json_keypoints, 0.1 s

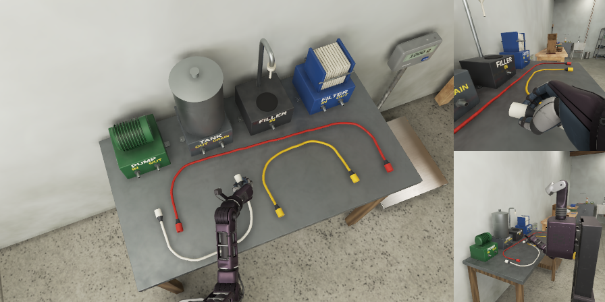R 461 -502 76, 68 -15 -72, -12 -99 9, 18, tips 13 25 104, 21 57 105, 6 55 106, -8 34 48, -18 34 44. Base. Camera 29 -263 1488, 37 -17 -91, -47 -88 -3
{"arm": {"points": [379.3, -484.3, 161.9, 463.5, -482.9, 74.3, 458.9, -520.6, 77.6], "thumb": [12.6, 25.3, 104.1], "index": [20.7, 56.7, 105.3], "middle": [6.2, 55.3, 105.6], "ring": [-8.2, 34.4, 48.1], "little": [-18.1, 34.1, 43.5]}, "base": [0.0, 0.0, 0.000]}

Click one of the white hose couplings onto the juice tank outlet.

{"arm": {"points": [382.3, -484.9, 166.6, 465.9, -487.7, 79.8, 463.0, -510.6, 80.8], "thumb": [15.5, 53.1, 91.4], "index": [18.1, 42.0, 101.0], "middle": [4.9, 39.8, 98.9], "ring": [-8.2, 34.5, 48.0], "little": [-18.1, 35.1, 42.5]}}
